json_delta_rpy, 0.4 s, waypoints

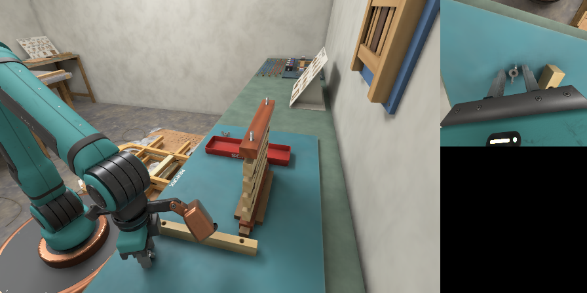R 609 -102 799, 0 0 -100, -48 88 0, 36. Camera 889 -302 1270, -33 78 -54, 93 36 -4

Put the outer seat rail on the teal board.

{"arm": {"position": {"x": 0.0, "y": 0.4, "z": 25.1}, "rotation": {"roll": 0.0, "pitch": 0.1, "yaw": -1.0}}}
